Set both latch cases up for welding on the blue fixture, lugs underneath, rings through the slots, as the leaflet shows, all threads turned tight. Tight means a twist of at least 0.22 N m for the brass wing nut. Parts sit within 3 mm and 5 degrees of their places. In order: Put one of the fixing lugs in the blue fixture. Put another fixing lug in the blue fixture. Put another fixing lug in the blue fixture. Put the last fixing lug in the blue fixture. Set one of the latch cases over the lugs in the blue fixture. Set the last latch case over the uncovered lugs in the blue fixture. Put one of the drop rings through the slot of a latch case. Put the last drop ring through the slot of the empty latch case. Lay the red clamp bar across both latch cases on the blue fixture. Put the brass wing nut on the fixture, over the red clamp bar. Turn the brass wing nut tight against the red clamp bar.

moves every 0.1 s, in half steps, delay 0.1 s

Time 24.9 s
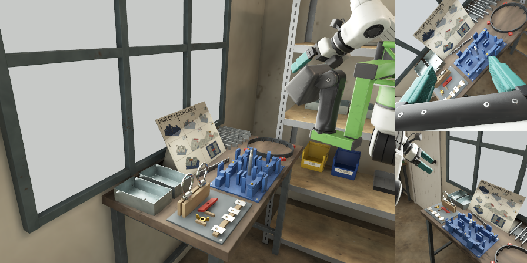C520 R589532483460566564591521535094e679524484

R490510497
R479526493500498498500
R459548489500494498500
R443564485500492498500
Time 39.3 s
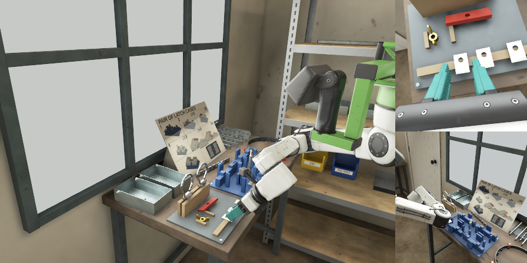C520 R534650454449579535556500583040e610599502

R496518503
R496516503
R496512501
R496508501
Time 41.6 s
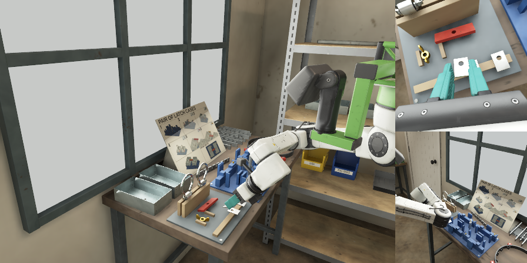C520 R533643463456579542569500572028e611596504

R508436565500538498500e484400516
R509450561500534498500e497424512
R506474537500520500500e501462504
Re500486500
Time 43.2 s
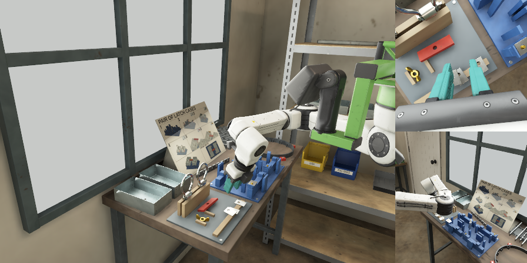C520 R534637472483592535580492559031e606578506

R498524482477490473500
R498526480479490475500
R498528482479490475500
R498530482479490475500
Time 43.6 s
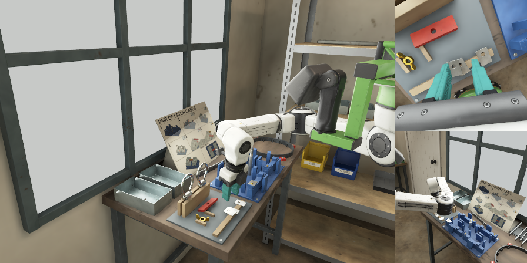C520 R533642468500598519574487567038e602581505

R498530482479492475500
R498526484481492477500
R497520488486494484500
R499512494491496491500
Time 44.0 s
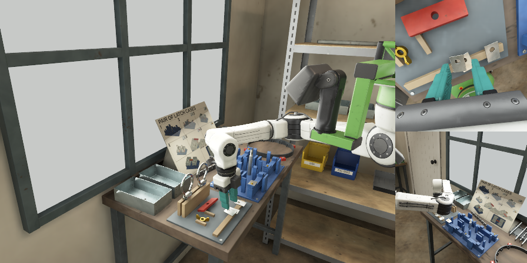C520 R533648465516599505567486573038e596586502

R500504496497498496500
hold
R500500500
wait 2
R500502500
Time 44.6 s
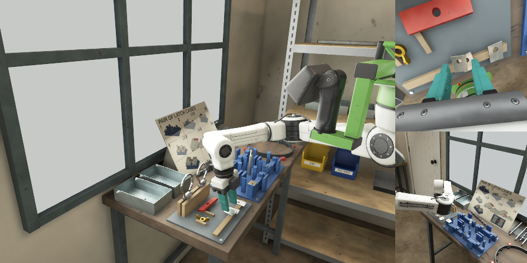C520 R533650464519598502565486574038e595587501

R502508500500502500497
R502514500500502498500
R500518500500502498500
R500518500
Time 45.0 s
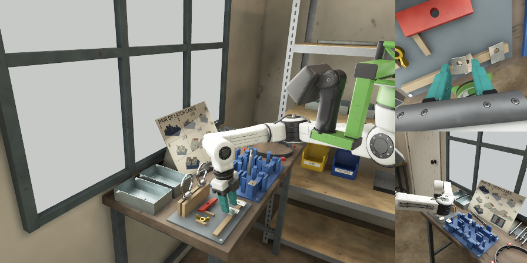C520 R533652464520598502566485574035e594588500

R500516500500502500500
R500512500
R500508500
hold
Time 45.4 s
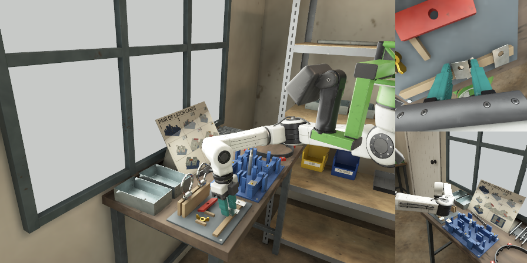C520 R533655464520598502567485573035e594590500

R500502500502500500465
hold
hold
hold
hold
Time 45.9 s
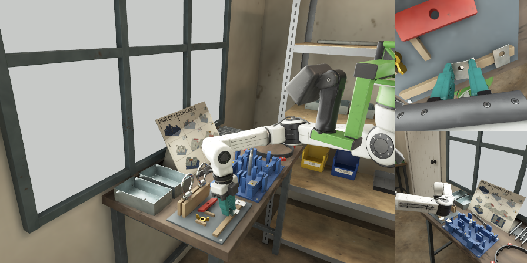C520 R533655464520598502567485573028e594590500

R502500502
hold
hold
hold
R502492502500502500500
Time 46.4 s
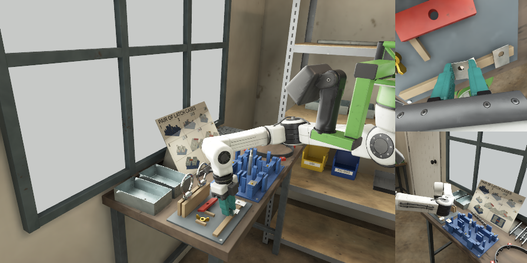C520 R533655464520598503567485573027e594590500

R503482506500504500500
R504464519500512502500
R504448533498520502500
R508438547498528502500
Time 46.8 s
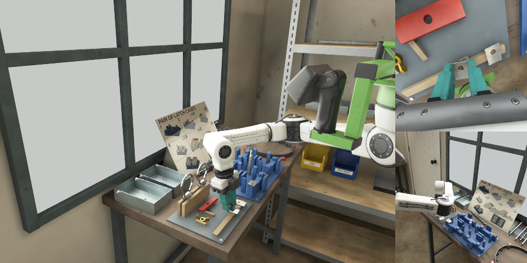C520 R533650467519598501571485568027e596588501

R509434556498534504500e538452523
R511434560500538504500e543446523
R510438564500538504500e544456519
R512452568498538504500e544474516
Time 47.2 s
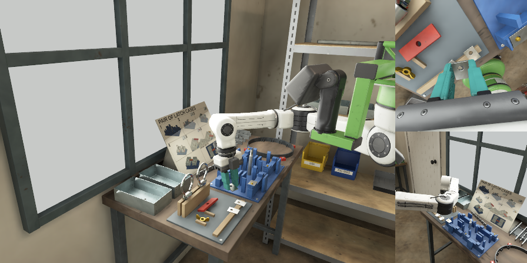C520 R535636479516599496587488548027e604579505

R511468572498538504500e541490511
R511484574500538504500
R513496578500538504500
R514502580500538504500
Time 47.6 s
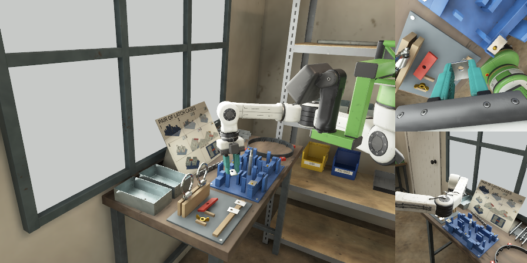C520 R538630497510599490598492519027e614576508

R512500580499538506500
R512498580499538506500
R514500580498538504500
R512500580500536504500
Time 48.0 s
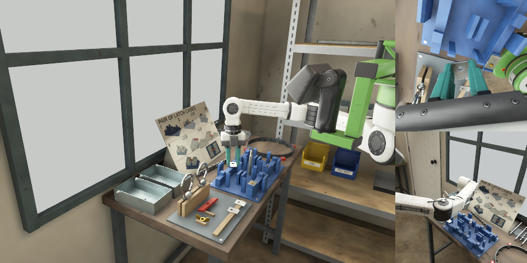C520 R541630512504599487600495494027e619576509

R512500582500538504500
R512502582500538504500
R513508578500536504500
R511516574500534504500
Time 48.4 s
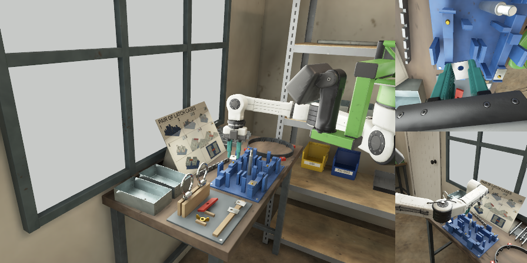C520 R543631529498599485594497467027e622576509

R510524570500532504500
R508524551500524504500
R506516533502516502500
R502508514
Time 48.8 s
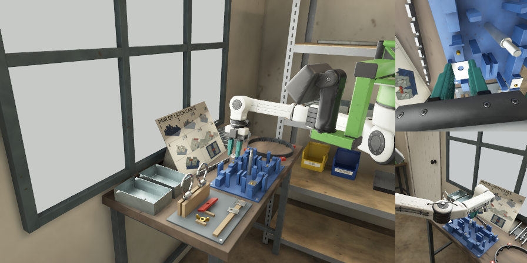C520 R545636542492599485586499449027e621578509

hold
hold
R500498500
R500500500
R500506498
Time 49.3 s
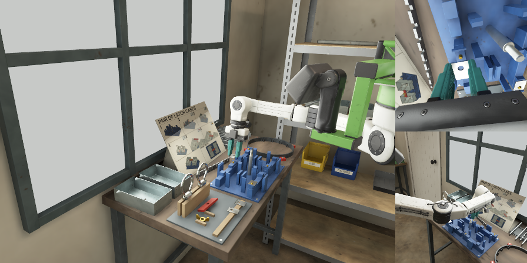C520 R545636544492599486585500447027e621579509

R500516498
R502526498
R500532498
R500530500
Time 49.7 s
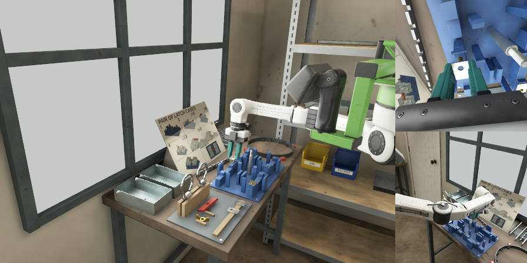C520 R545640543492599486585500447027e621580509

R500524500
R500514500
R500508500500500500510
R500504500500500500506
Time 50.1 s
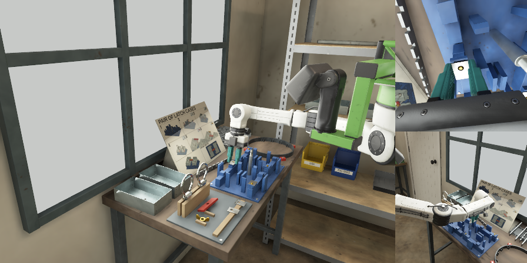C520 R545645543492599486585500447027e620583508

hold
hold
hold
hold
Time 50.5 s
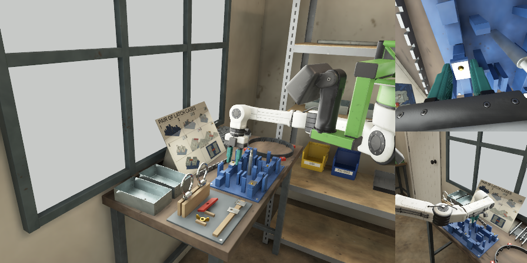C520 R545646543492599486585500447033e620583508

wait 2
R502490500
R502480498502498500500
R501468488504494500500
R499464474508488503500
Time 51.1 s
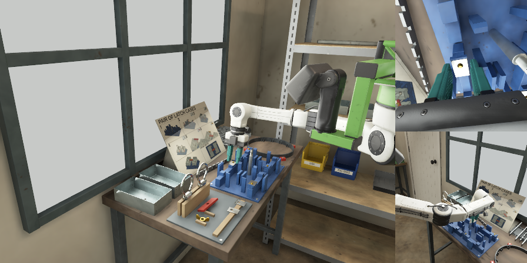C520 R546643543491599487585500448033e621582509

R498460453512478503500
R496460433514470504500
R493470429516468504500
R490478430516468504500
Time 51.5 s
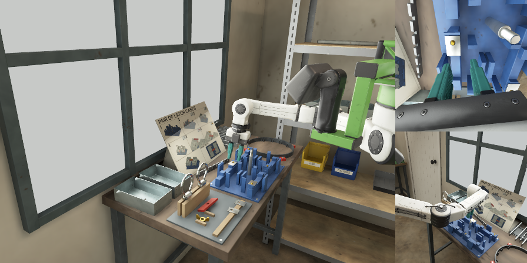C520 R544636533490599495593508464033e628579510

R490484434518468504500e520498500
R491490439518466504500e518500500
R491494442518466504500
R491496444519468506503
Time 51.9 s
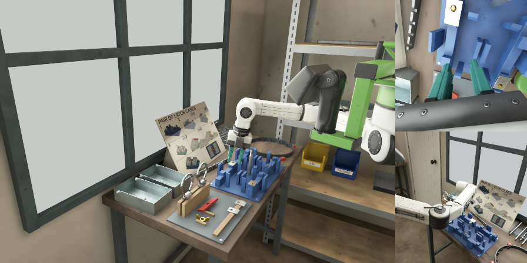C520 R543633519486599506598514489033e632577510

R491500444517468506500
R493498445518468504500
R491498444518466504500
R491498444519466506504
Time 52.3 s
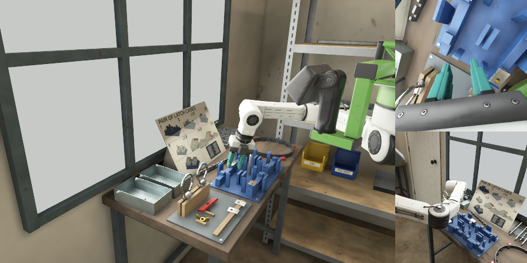C520 R540633506479596517597518518036e634575510

R491498444519468506500
R491498442518468504500
R489498442518466504500
R489498442517466506500
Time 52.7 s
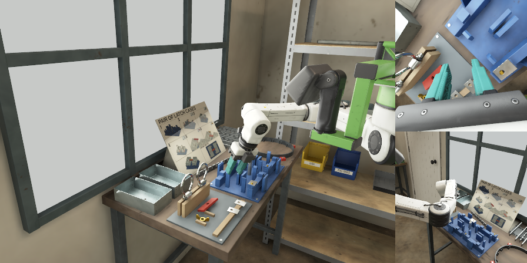C520 R538632495472593523590517540038e633574510

R491498442519468506500
R491500444520468504503
R490510446518466504500
R490522448518466504500
